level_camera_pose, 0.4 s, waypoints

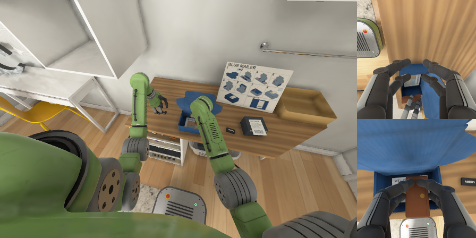R 123 600 462, 15 87 48, 95 0 -30, 2, tips 18 -11 144, 18 8 143, -18 34 147, -18 -32 147. L -115 577 505, 30 94 14, 17 -20 97, 24, tips 18 20 147, 18 -20 146, -18 -20 146, -18 20 146. Base. Camera 727, -2 81 59, 100 3 0
R531650365515587548595500470002t500500500i500500500m500500500r500500500 L471644376530594514517480597024t500500500i500500500m500500500r500500500 B500500500

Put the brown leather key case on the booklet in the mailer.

R519650369512586549597500476000t500498500i500501501m500491499r500508499 L471644376529595514520479596024
